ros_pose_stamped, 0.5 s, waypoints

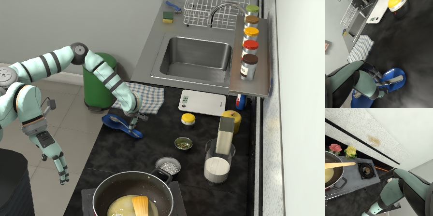R 462 -273 485, -1 1 -100, 79 -61 -1, 81, tips 13 -10 103, 18 89 104, 3 90 105. L 511 452 29, -16 -21 -96, -8 -97 22, 24, tips 13 -21 104, 18 -58 105, 3 -58 106. Camera 841 -1091 1380, -10 78 -61, 98 17 6
right_pose: {position: {x: 0.4624, y: -0.2731, z: 0.4854}, orientation: {x: -0.898, y: -0.440, z: 0.002, w: 0.004}}
right_gripper: {position: 0.0806}
right_thumb: {thumb_x: 0.0126, thumb_y: -0.0104, thumb_z: 0.1033}
right_index: {index_x: 0.0178, index_y: 0.0890, index_z: 0.1043}
right_middle: {middle_x: 0.0034, middle_y: 0.0896, middle_z: 0.1053}
left_pose: {position: {x: 0.5114, y: 0.4520, z: 0.0286}, orientation: {x: 0.990, y: -0.048, z: -0.076, w: 0.109}}
left_gripper: {position: 0.0244}
left_thumb: {thumb_x: 0.0128, thumb_y: -0.0209, thumb_z: 0.1043}
left_index: {index_x: 0.0181, index_y: -0.0579, index_z: 0.1052}
left_middle: {middle_x: 0.0035, middle_y: -0.0580, middle_z: 0.1056}

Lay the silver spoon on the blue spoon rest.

right_pose: {position: {x: 0.4623, y: -0.2730, z: 0.4855}, orientation: {x: -0.898, y: -0.440, z: 0.001, w: 0.004}}
left_pose: {position: {x: 0.5050, y: 0.4507, z: 0.0855}, orientation: {x: 0.990, y: -0.048, z: -0.076, w: 0.109}}
left_gripper: {position: 0.0548}
left_thumb: {thumb_x: 0.0128, thumb_y: -0.0052, thumb_z: 0.1043}
left_index: {index_x: 0.0181, index_y: -0.0728, index_z: 0.1052}
left_middle: {middle_x: 0.0035, middle_y: -0.0728, middle_z: 0.1053}
